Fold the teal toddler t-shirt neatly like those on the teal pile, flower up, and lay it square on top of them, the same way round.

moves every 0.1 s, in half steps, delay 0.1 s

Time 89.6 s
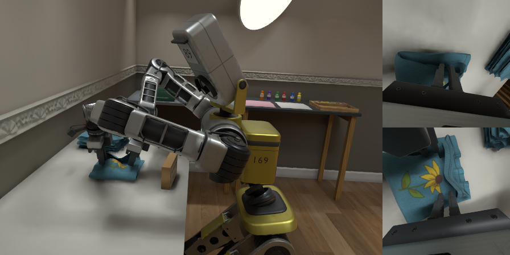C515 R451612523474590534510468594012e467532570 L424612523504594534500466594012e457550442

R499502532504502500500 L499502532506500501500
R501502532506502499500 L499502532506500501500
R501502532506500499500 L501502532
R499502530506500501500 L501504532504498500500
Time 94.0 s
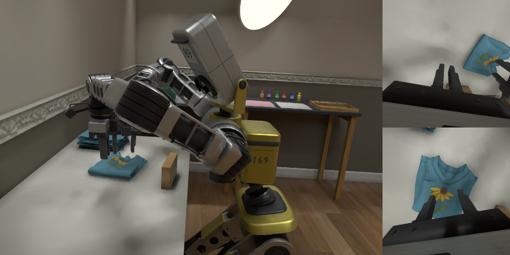C515 R442604525494599514595501531062e473531582 L442586466501599515500485599012e480533397

R490500481490530503500 L512492435
R490498481490530503500 L511494441496500500500
R490500481490532503500 L511494447496500500500
R491500483490530503500 L510494453496500500500
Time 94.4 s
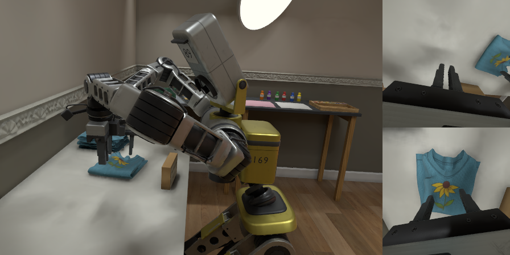C515 R440604521494600508600505508062e472530580 L444585453500599512500488599012e487535388

R492498481490530503500 L508496458
R490498481490530503500 L504498476498500500500
R489502483492528503500
R495516492494518501500
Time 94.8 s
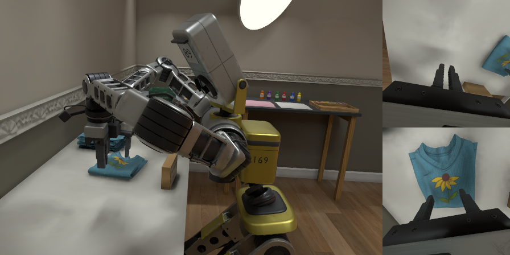C515 R438604517493600502599507485062e472530579 L445584447500599510501490599012e490537385

R498530496
R500536500
R500532500
R500526500e495504494
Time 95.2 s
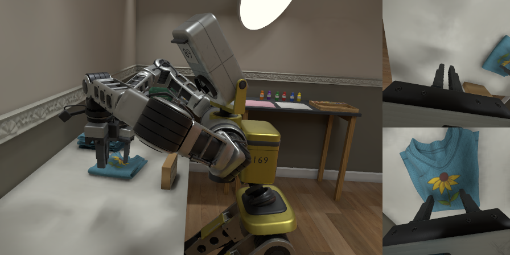C515 R437611517493600501598507482062e470533578 L445584447500599510501490599012e490537385

R500520500
R500516500
R500512500
R498506500
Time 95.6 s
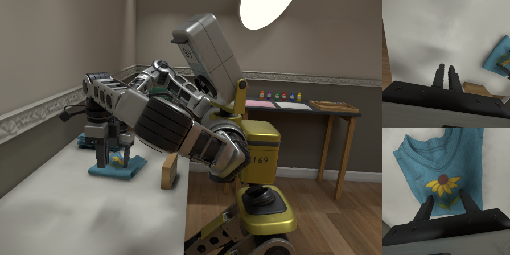C515 R437614517493600501598507482062e469534578 L445584447500599510501490599012e490537385

R496502502500500500506
hold
R496500502500500500511
R494500501
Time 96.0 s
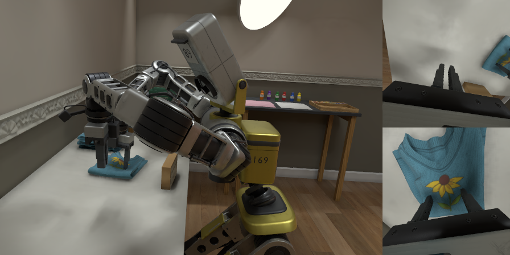C515 R437614517493600501598507482075e469534578 L445584447500599510501490599012e490537385

R494500501500500500506
R494500499
R494500499500500500506
R496500502
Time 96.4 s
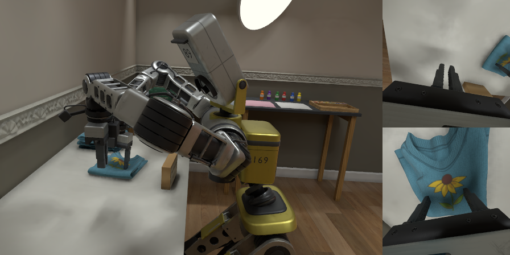C515 R435614517493600501598507482086e468535577 L445584447500599510501490599012e490537385

R496500502500500500506
hold
hold
hold
R500496500
